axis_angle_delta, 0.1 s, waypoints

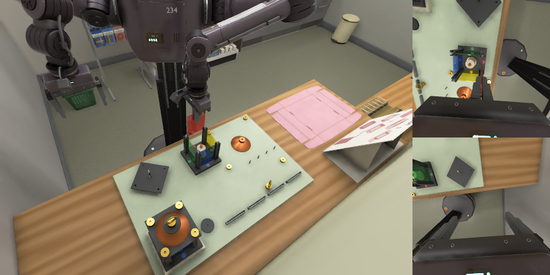R 403 -250 342, 0 0 -100, 41 -91 0, 110. L 359 102 225, 0 0 -100, -89 -46 0, 2. Base. Camera 923 44 818, -61 11 -78, 11 99 6

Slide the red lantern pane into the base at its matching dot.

right position: -0.1 0.0 0.1; rotation: -0.11 0.98 -0.15 0.4
left position: 0.0 0.0 -0.3; rotation: 0.02 -1.00 -0.06 0.1; gripper: 0.0
base: 0.0 0.0 0.0
